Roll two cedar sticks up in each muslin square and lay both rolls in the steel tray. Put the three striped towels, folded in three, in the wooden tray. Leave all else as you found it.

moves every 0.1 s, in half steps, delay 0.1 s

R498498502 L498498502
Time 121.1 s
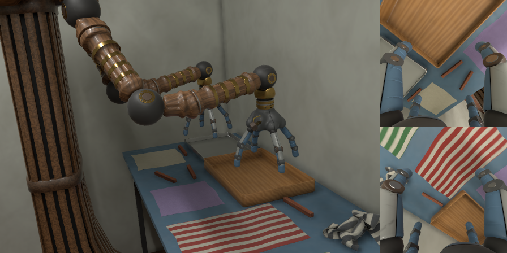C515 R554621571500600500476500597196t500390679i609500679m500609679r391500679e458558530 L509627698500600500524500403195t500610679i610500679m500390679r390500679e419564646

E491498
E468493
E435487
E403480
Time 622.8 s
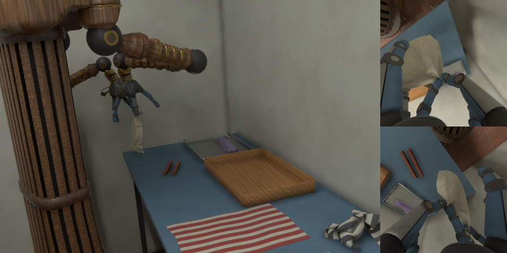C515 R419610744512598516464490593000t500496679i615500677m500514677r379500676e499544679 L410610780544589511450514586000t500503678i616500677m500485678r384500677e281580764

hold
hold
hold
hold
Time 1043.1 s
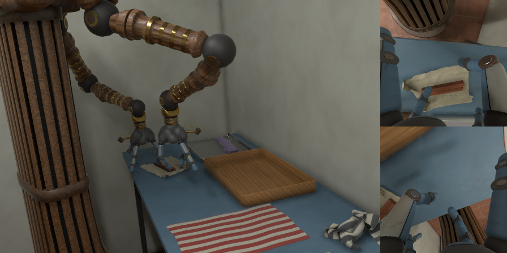C515 R470647643500600500419500441040t500470679i646500657m500530679r354500658e517526566 L429668715506600505411503545100t500560679i644500660m500440679r354500658e354570782

L496506489503530500500
L498506490503530500500
L497506488501530498500
L497508488501528498500
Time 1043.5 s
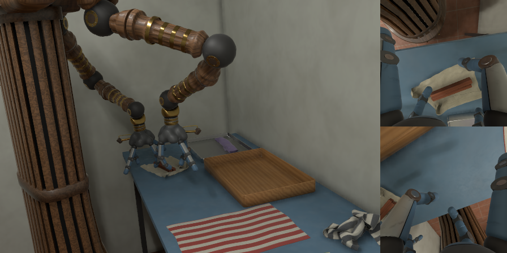C515 R470647643500600500419500441040t500470679i646500657m500530679r354500658e517526566 L429670713507600506424501565100t500560679i644500660m500440679r354500658e361567784

L496508492503528500500
L498510493503524500500
L499516492502520501500
L498522493
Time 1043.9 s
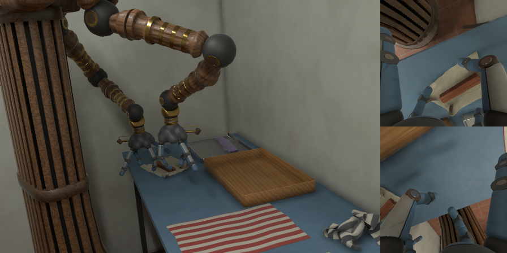C515 R470647643500600500419500441040t500470679i646500657m500530679r354500658e517526566 L429672711508599506439500579100t500560679i644500660m500440679r354500658e367565785

L497524497
L496522499
L496516499
L497508500
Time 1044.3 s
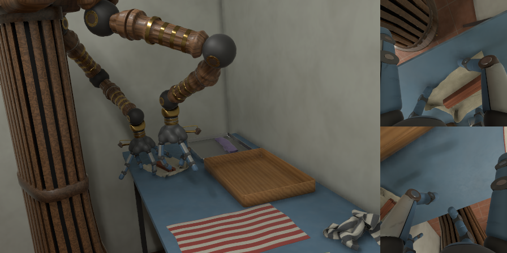C515 R470647643500600500419500441040t500470679i646500657m500530679r354500658e517526566 L429677710508599506441500581100t500560679i644500660m500440679r354500658e367567783

hold
hold
L500502503
L503502505m501499501
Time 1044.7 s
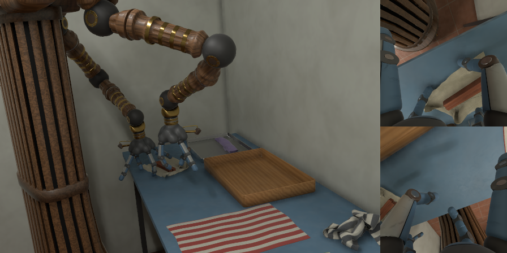C515 R470647643500600500419500441040t500470679i646500657m500530679r354500658e517526566 L429678710508599506441500581099t500560679i644500660m500441678r354500658e367566783

L508504506501500498500
L509504508
L510504510m497498501
L511504512500502500500
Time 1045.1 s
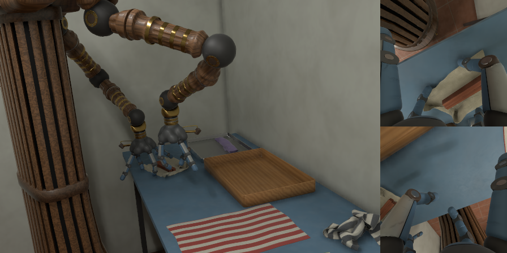C515 R470647643500600500419500441040t500470679i646500657m500530679r354500658e517526566 L431678711509599506441500581099t500560679i644500660m502441679r354500658e367566783

L511504512m496497501
L510504510
L511504512
L511504512503500500500m497497501
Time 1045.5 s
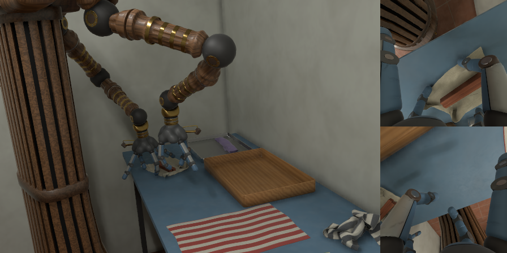C515 R470647643500600500419500441040t500470679i646500657m500530679r354500658e517526566 L433678713508600505442501581099t500560679i644500660m501441679r354500658e369565784

L511504512
L511504512m496498501
L511504512501500498500
L511504512m496498501
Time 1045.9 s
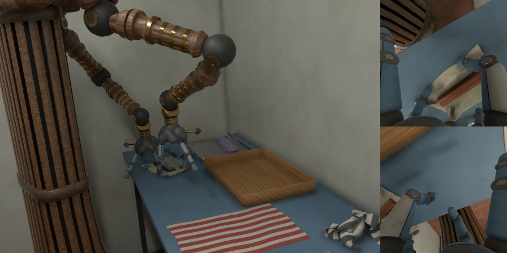C515 R470647643500600500419500441040t500470679i646500657m500530679r354500658e517526566 L436678714509599505442501582100t500560679i644500660m500440679r354500658e370564784

L511504512502502501500
L511504512
L511504512
L510502510
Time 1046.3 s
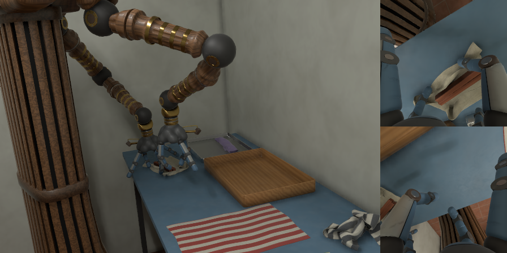C515 R470647643500600500419500441040t500470679i646500657m500530679r354500658e517526566 L439678716508600505444501583100t500560679i644500660m500440679r354500658e371564784

L510502510503500500500
L510504510
L508504509
L504502508
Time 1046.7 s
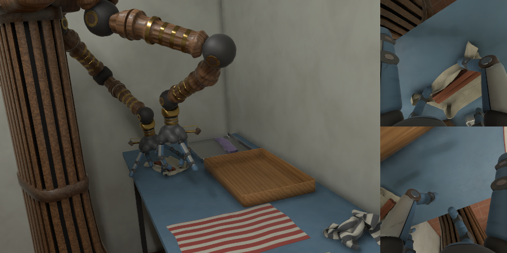C515 R470647643500600500419500441040t500470679i646500657m500530679r354500658e517526566 L441678718509599505444500583101t500560679i644500660m500440679r354500658e372563784

L502502507
hold
L499504502m497500500
hold
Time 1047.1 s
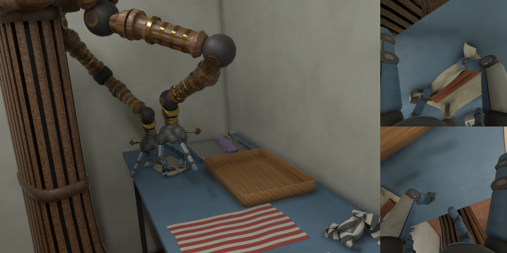C515 R470647643500600500419500441040t500470679i646500657m500530679r354500658e517526566 L442678719509599505444500583101t500560679i644500660m500439679r354500658e372563785

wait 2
Lm498500501
hold
L499502502m499501501
L502498504
L503496505
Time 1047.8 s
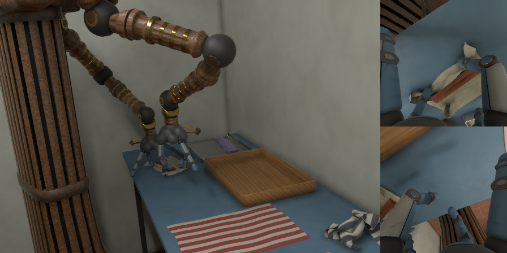C515 R470647643500600500419500441040t500470679i646500657m500530679r354500658e517526566 L442677719509599506444500583100t500560679i644500660m499440679r354500658e373563785

L502492504
L500488500m501500500
L500488500
L499488502m501500499
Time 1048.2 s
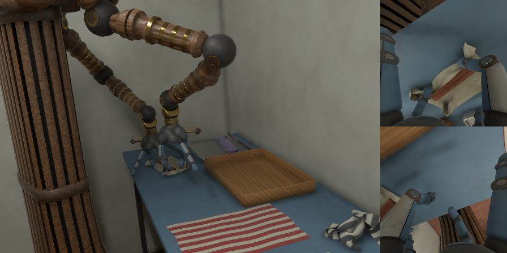C515 R470647643500600500419500441040t500470679i646500657m500530679r354500658e517526566 L443675719508599506444500583100t500560679i644500660m499440680r354500658e373562785

L500488503
L502490504
L502490504
L502490504
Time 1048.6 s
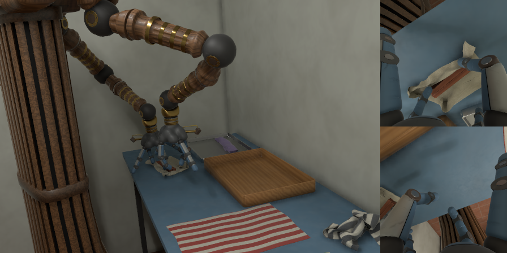C515 R470647643500600500419500441040t500470679i646500657m500530679r354500658e517526566 L444673720508599506444499583100t500560679i644500660m499440679r354500658e373561786

hold
hold
hold
hold
